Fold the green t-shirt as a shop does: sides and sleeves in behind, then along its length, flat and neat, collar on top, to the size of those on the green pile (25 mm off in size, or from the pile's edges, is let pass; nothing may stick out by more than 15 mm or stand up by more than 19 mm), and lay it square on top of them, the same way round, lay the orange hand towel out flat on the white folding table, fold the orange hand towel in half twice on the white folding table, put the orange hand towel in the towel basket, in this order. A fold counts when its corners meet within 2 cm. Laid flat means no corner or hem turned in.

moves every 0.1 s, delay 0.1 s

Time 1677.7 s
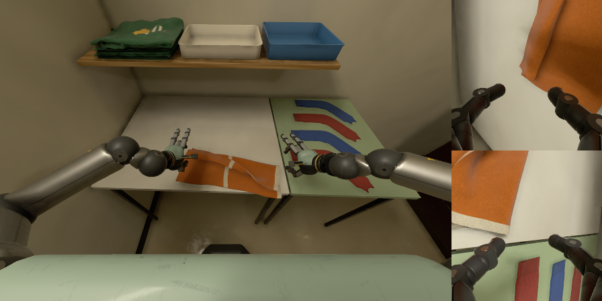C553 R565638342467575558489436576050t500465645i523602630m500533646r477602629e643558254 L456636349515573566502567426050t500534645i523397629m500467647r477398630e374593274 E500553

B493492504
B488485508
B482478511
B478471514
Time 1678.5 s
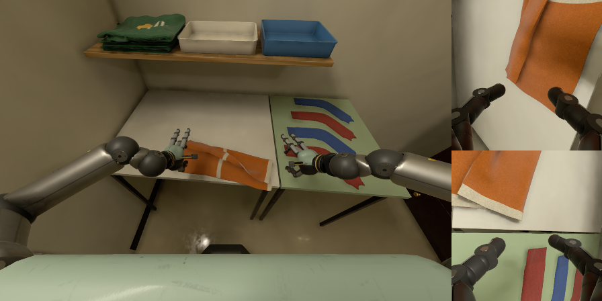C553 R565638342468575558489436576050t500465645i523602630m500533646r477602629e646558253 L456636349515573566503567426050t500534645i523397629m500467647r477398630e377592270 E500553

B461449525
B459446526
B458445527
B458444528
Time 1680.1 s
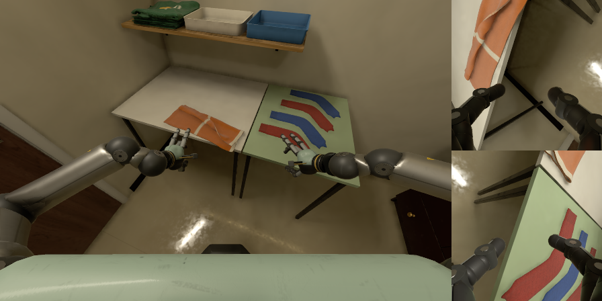C553 R564638342467575558489436576050t500465645i523602630m500533646r477602629e643558255 L456636349515573567502567426050t500534645i523397629m500467647r477398630e374593273 E500553

hold
hold
hold
hold
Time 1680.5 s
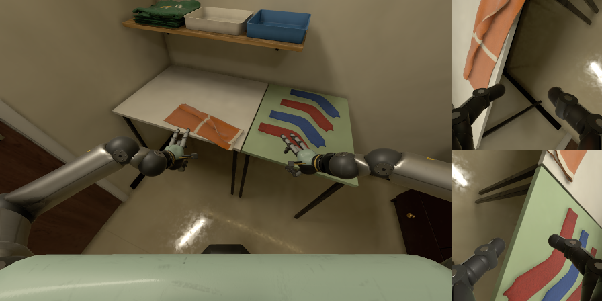C553 R565638342467575558489436576050t500465645i523602630m500533646r477602629e643558254 L456637349515573566503567426050t500534645i523397629m500467647r477398630e374592273 E500553

hold
hold
hold
hold
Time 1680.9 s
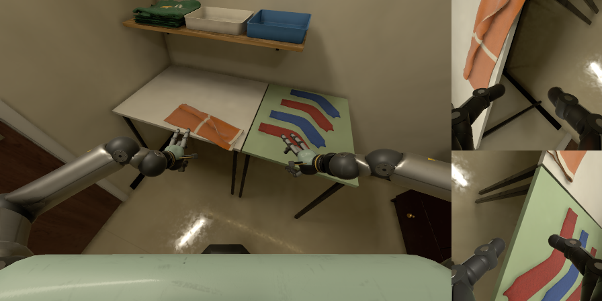C553 R565638342467575558489436576050t500465645i523602630m500533646r477602629e643558254 L456636349515573566502567426050t500534645i523397629m500467647r477398630e374593274 E500553

hold
hold
R499498504500502503500 L505502501t500503500m500498500
R498498509500504506500 L510505504501500500500t500505500m500495500
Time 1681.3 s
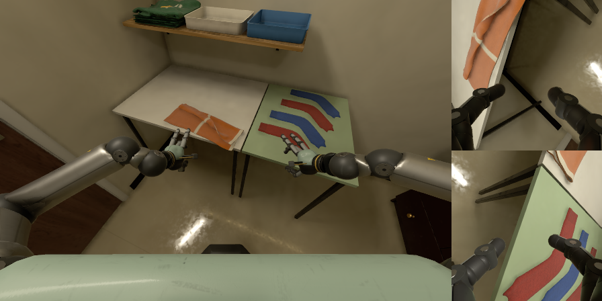C553 R565638342467575558489436576050t500465645i523602630m500533646r477602629e643558254 L456636349515573566502567426050t500534645i523397629m500467647r477398630e374593274 E500553

R498498511499505507500 L512506506
R498498512499506507500 L512506506501501500500
R497497512500506507500 L513506506502501500500
R497498512500505507500 L513507505
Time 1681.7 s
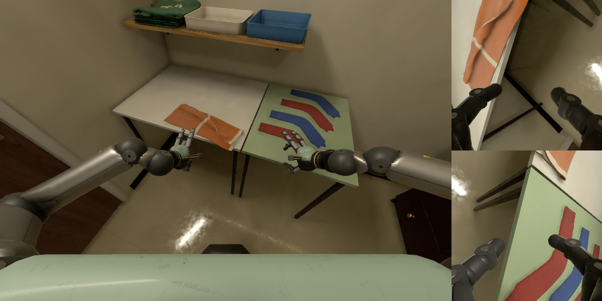C553 R564638347465572559501437577050t500465645i523602630m500533646r477602629e643559256 L461639352515573567502568426058t500538645i523397629m500463647r477398630e378596275 E500553

R498498513500506508500 L514506505502501500500
R498498514500507508500 L515507507
R497498514499506508500 L515508507
R496497514499506509500 L515507507502501499500
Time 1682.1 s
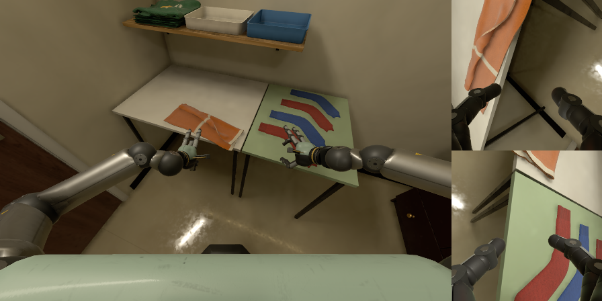C553 R563637354462568563517438577050t500465645i523602630m500533646r477602629e641561259 L468643355515571569501569428059t500539645i523397629m500462647r477398630e383601278 E500553

R497497515500507509500 L516507507
R497497515500508509500 L516508508502501500500
R497497516500508510500 L518508508502501500500
R497498516499507510500 L517508508502501500500
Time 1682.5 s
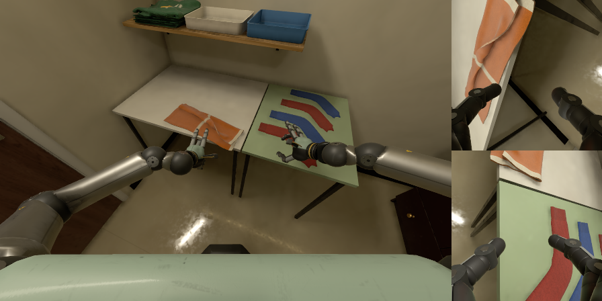C553 R561636361460563566534443575050t500465645i523602630m500533646r477602629e640563263 L475647359516570570500571429059t500539645i523397629m500462647r477398630e387603280 E500553

R496497516499507510500 L517508508502500500500e510499513
R496497517500508509500 L517508508502500500500
R497498516500508509500 L517508508502501499500
R497497515499507510500 L516508508502501499500
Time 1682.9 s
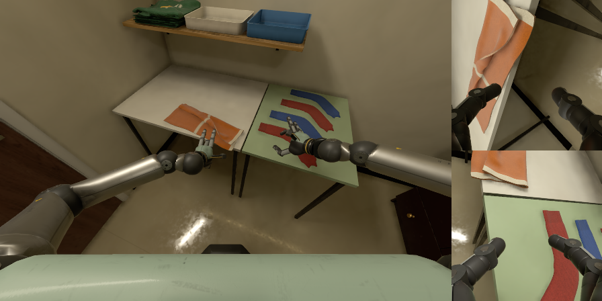C553 R560635368459559570548449571050t500465645i523602630m500533646r477602629e639565265 L482650363516568571500572431059t500539645i523397629m500462647r477398630e391603284 E500553

R497497515499507509500 L516508508502501500500
R496497515500507509500 L516508507502501500500
R497498514500507508500e495504510 L515507507
R496497513500506508500e494503512 L514507506502501500500
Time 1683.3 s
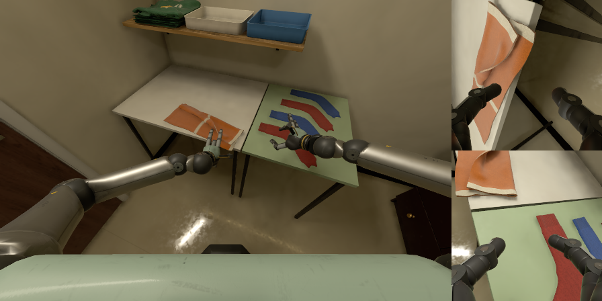C553 R559635376458553574564459565050t500465645i523602630m500533646r477602629e636568270 L490655367518566573499574433059t500539645i523397629m500462647r477398630e398604290 E500553

R497497513500506508500 L514506506
R496497512500506508500 L513507506
R497498512500506507500 L512506506501500499500
R497498511499505507500 L512505506502501499500
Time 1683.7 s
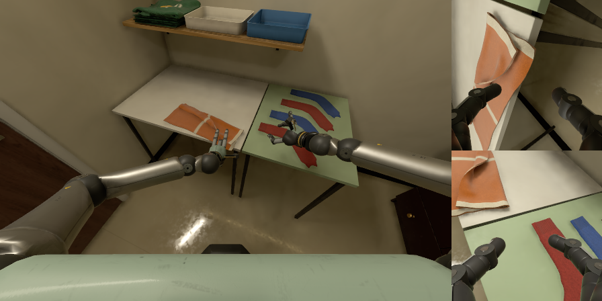C553 R558634381459549577573467560050t500465645i523602630m500533646r477602629e635569272 L496657370518565574498575434059t500539645i523397629m500462647r477398630e403604293 E500553

R497497511499505507500 L511505506
R497497510500505506500 L510505505
R498499506 L506504502501500500500e508498506
hold
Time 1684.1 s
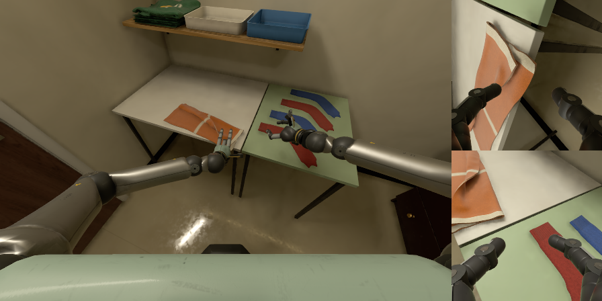C553 R557633387460546580580476554050t500465645i523602630m500533646r477602629e632572276 L501660373519564575498576435059t500539645i523397629m500462647r477398630e408604296 E500553

hold
hold
hold
hold
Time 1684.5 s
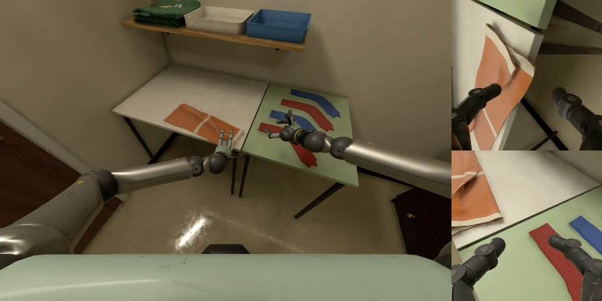C553 R557633387460546580581476554050t500465645i523602630m500533646r477602629e632572276 L501660373519563575498577436059t500539645i523397629m500462647r477398630e408604296 E500553

L499499499
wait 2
L500500499501500500500t500496500m500504500
L501503499502499500500t500495500m500505500
L501505499503499500500t500495500m500505500
L501505499504499501500t500495500m500505500
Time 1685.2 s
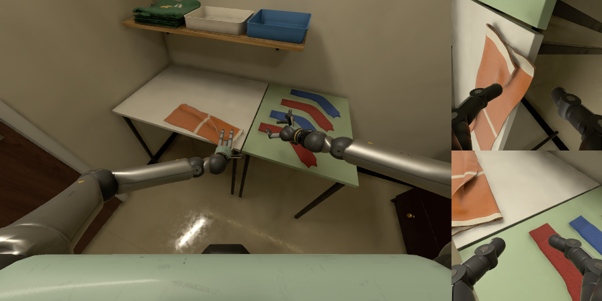C553 R557633387460546580580476554050t500465645i523602630m500533646r477602629e633572276 L502661373519562576499578437055t500537645i523397629m500465647r477398630e409604297 E500553

L501505500504499501500t500494499i500502501m500509498r500501500
L501504500504498500500t500499500i500501500m500501500r500499499
L501505500504498500500t500499500m500501500r500499499
L501504501504499500500i500499499
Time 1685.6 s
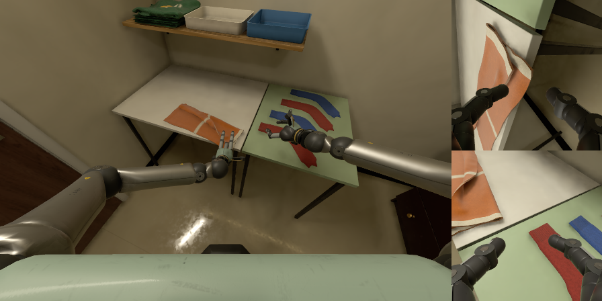C553 R557633387460546580581476554050t500465645i523602630m500533646r477602629e632572276 L502663373516558580499581441042t500532645i523399630m500472646r477399630e411602299 E500553

L501504502504499500500i500500501
L501504502504498501500
L501504502505498501500i500500501
L502502503505499500500
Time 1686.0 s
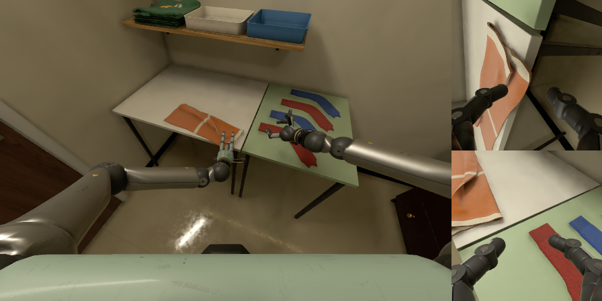C553 R557633387460546580581476554050t500465645i523602630m500533646r477602629e632572276 L503666374514553584500585447044t500532645i523397629m500470647r477397629e416601302 E500553

L501502504504499500500
L501502504504499501500i500499499
L501502503503499501500
L501501504503499500500i500498498
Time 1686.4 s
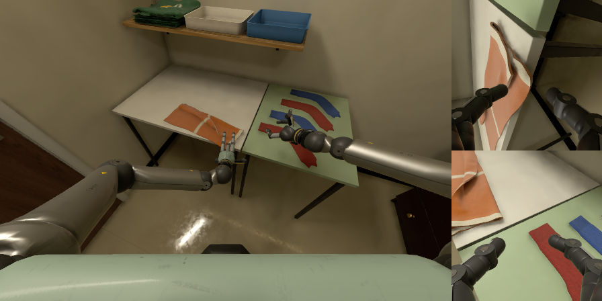C553 R557633387460546580581476554050t500465645i523602630m500533646r477602629e632572276 L504667376512548587500587451044t500532645i523399631m500470647r477397629e420601303 E500553

L500500504503499500500
L500500504502499500500
L500500505
L500500505501500500500
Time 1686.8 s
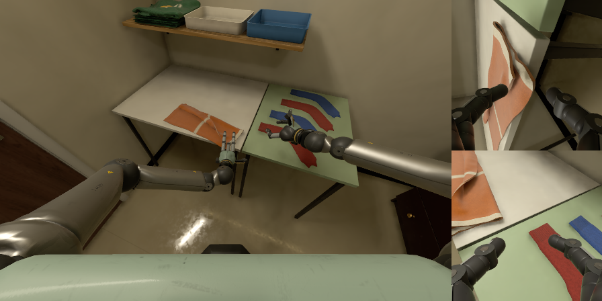C553 R557633387460546580581476554050t500465645i523602630m500533646r477602629e632572276 L504668379511545589501589455044t500532645i523399631m500470647r477397629e423602304 E500553

L499500504
L500500504501500500500
L500500505
L499500505501499500500
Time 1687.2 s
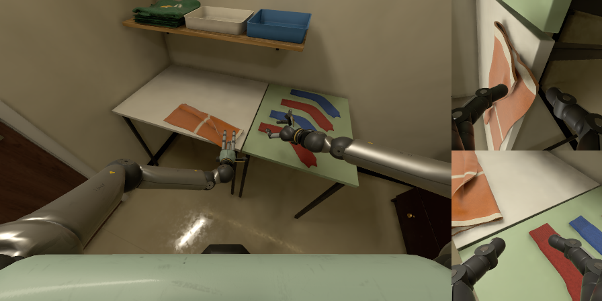C553 R557633387460546580580476554050t500465645i523602630m500533646r477602629e632572276 L505668381511544589500590456044t500532645i523399631m500470647r477397629e424602304 E500553

L499499504
L499499504501500500500
L499499505
L500499504501500500500
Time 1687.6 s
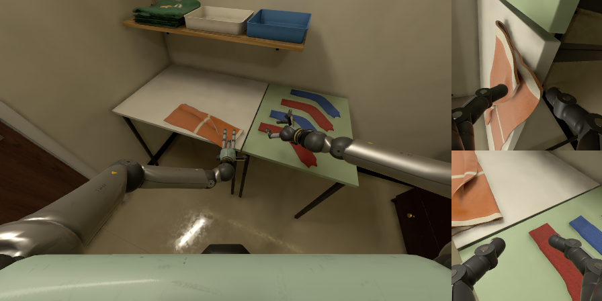C553 R557633387460546580581476554050t500465645i523602630m500533646r477602629e632572276 L504668384510543590500590457044t500532645i523399631m500470647r477397629e425602304 E500553

L500499502
hold
hold
Li500498498m500501500
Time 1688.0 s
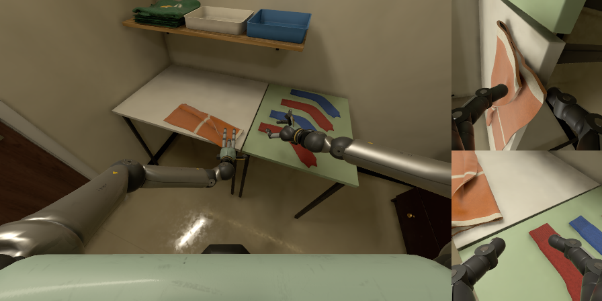C553 R557633387460546580580476554050t500465645i523602630m500533646r477602629e632572276 L505668385510542590500590457044t500532645i523399631m500470647r477397629e426602304 E500553

Lt500496500m500504500
L499499498t500495500m500505500
Lt500495500m500505500
Lt500495500m500505500
Lt500495500m500505500
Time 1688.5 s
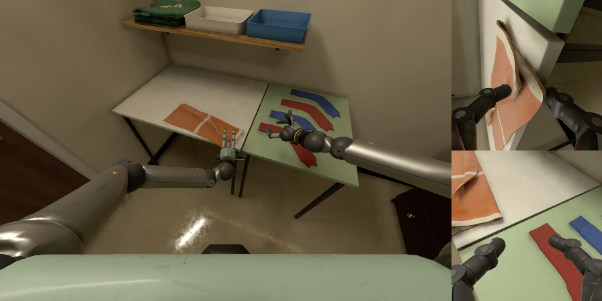C553 R557633387460546580580476554050t500465645i523602630m500533646r477602629e632572276 L505668384510542590500590457035t500528645i523400631m500475647r477397629e426602304 E500553

Lt500495500m500505500
Lt500495500m500505500
Lt500495500m500505500
Lt500495500m500505500
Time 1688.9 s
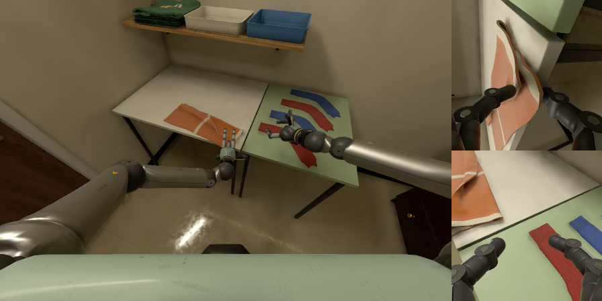C553 R557633387460546580581476554050t500465645i523602630m500533646r477602629e632572276 L505668384510542590500590457023t500522645i523400631m500481647r477397629e426602304 E500553

Lt500495500m500505500
Lt500495500m500505500
Lt500495500m500505500
Lt500495500m500505500
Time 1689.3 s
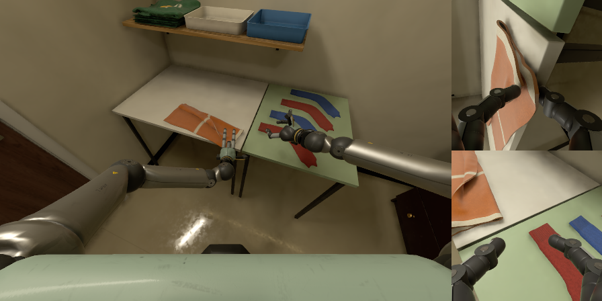C553 R557633387460546580580476554050t500465645i523602630m500533646r477602629e632572276 L505668384510542590500590457012t500517645i523400631m500487647r477397629e426602304 E500553

Lt500495500m500505500
Lt500495500m500506500
Lt500495500m500506500
Lt500495500m500506500
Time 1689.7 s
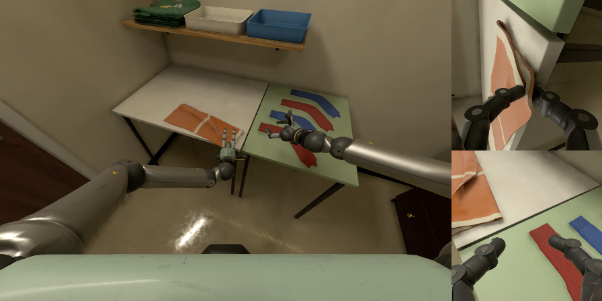C553 R557633387460546580580476554050t500465645i523602630m500533646r477602629e632572276 L505668384510542590500590457003t500512645i523400631m500491647r477397629e426602304 E500553

Lt500494499m500507499
Lt500493499m500508499
Lt500491496i500498498m500514494r500501501
Lt500478488i500501500m500532480r500505504
Lt500467479i500504503m500546463r500506505
Lt500465476i500506504m500548458r500506505
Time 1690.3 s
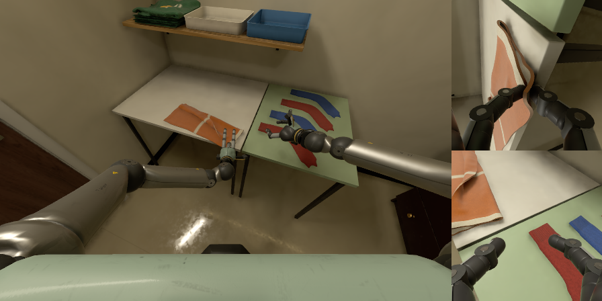C553 R557633387460546580580476554050t500465645i523602630m500533646r477602629e632572276 L505668384510542590500590457000t500511646i523404635m500494648r477401632e426602304 E500553

Li500505504m500548459r500506505
L499499498t500465477i500503502r500506505
Lr500507505e502498502
L499499498i500501501r500507504
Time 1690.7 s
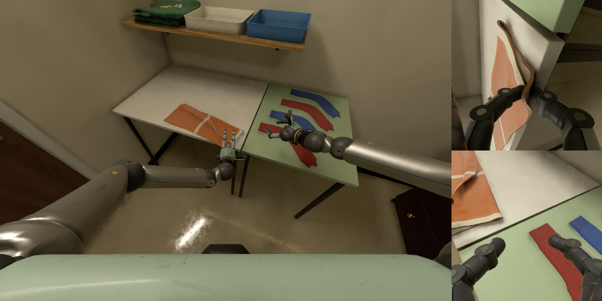C553 R557633387460546580581476554050t500465645i523602630m500533646r477602629e632572276 L505668384510542590501590457000t500510646i523410639m500494648r477406636e426602304 E500553

L500499498i500503502r500507504
Lr500507504
L499499498i500502501r500507504
L499499498r500507504
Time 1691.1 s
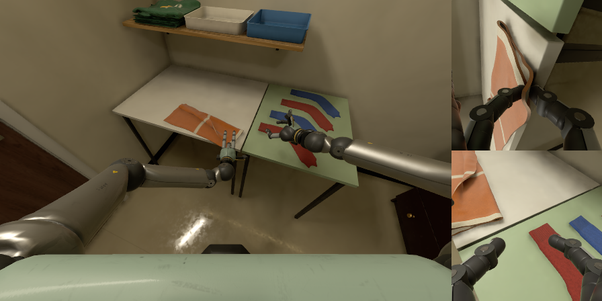C553 R557633387460546580580476554050t500465645i523602630m500533646r477602629e632572276 L505668384510542590500590457000t500510646i523413641m500494648r477416642e426602304 E500553

L499499498i500501500r500506503
Li500502501
Li500504502
Li500504502
Li500504502r500501500
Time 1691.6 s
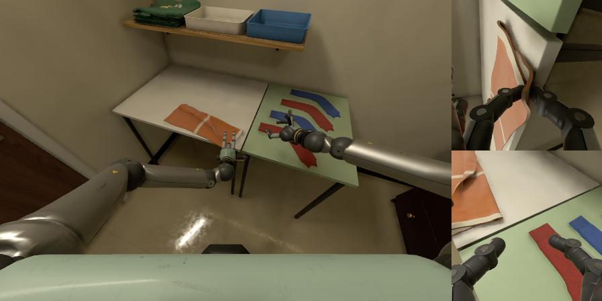C553 R557633387460546580580476554050t500465645i523602630m500533646r477602629e632572276 L505668383510542590500590457000t500510646i523415642m500494648r477421645e426602304 E500553

Li500503502
Li500503501
hold
Li500501500
Li500502501
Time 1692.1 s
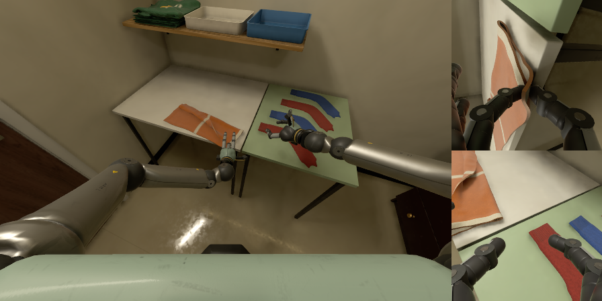C553 R557633387460546580581476554050t500465645i523602630m500533646r477602629e632572276 L505668383510542590500590457000t500510646i523421645m500494648r477422645e426602304 E500553

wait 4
R499499499500500501500 L499490498
R499499500500499501500 L498481497
R499499500500498501500 L498477497
R498499500501498502500 L498478497
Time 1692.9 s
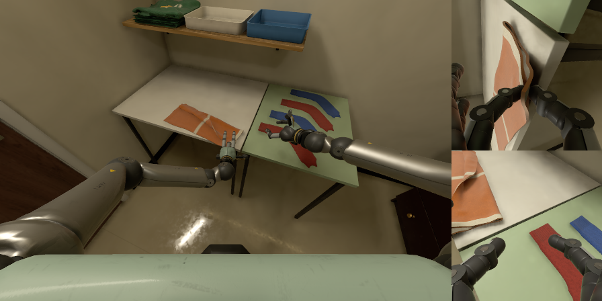C553 R557633387459545579580476555050t500465645i523602630m500533646r477602629e632572275 L504664383510542590501590457000t500510646i523422645m500494648r477422645e424600305 E500553

R499499500501499502500 L499477497501499500500
R499500500500498502500 L499475498e494489506
R499500500500498502500 L499476499
R499500500500498502500 L499475500
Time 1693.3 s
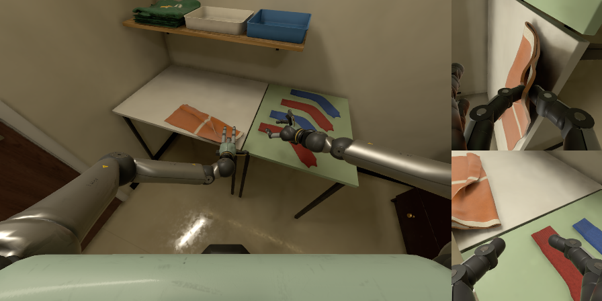C553 R557633387456544578580478557050t500465645i523602630m500533646r477602629e632572275 L504655382509542590501591458000t500510646i523422645m500494648r477422645e420596307 E500553

R499499500501498501500 L500475500501500500500
R499499501501498501500 L500473501
R499500501500498502500 L500472502501499500500
R499500500500498502500 L500472503501499500500
